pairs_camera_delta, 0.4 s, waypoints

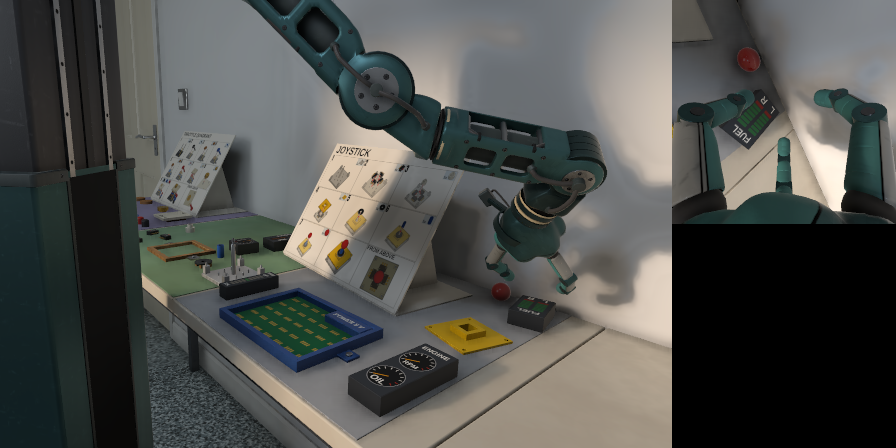R 338 73 765, 44 56 70, 90 -27 -35, 79, tips 0 -48 153, 42 24 152, -42 24 152. Base. Camera 1122, 3 -98 -22

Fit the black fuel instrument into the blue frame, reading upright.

position x=-1 y=+50 z=+10 rotation rx=-0.5 ry=+0.0 rz=+0.3 grip=+1 thumb thumb_x=+0 thumb_y=-1 thumb_z=+0 index index_x=+0 index_y=+0 index_z=+0 middle middle_x=+0 middle_y=+0 middle_z=+0 | base forward=+0 left=+0 turn_left=+0.0
